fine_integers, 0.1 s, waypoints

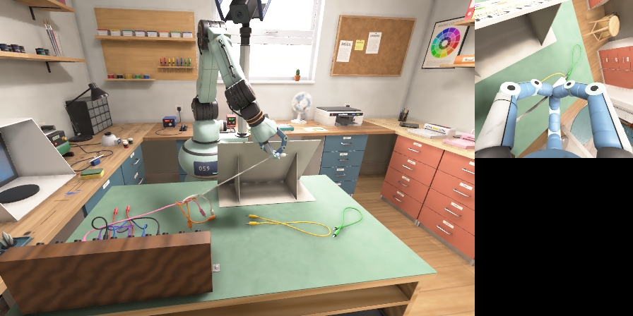R 460 256 1066, -5 56 -82, 82 50 29, 2, tips 0 -10 133, 5 3 130, -9 6 133. Base. Camera 1138 15 1339, -92 13 -38, 13 99 1
45952,25588,106642,-12384,-24328,-7161,162,0,-966,13301,527,311,12990,-856,632,13340,0,0,0

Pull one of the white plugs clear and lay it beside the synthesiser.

45933,25635,106651,-12386,-24333,-7156,0,0,-464,13000,429,212,12986,-353,135,12941,-15,-55,-5
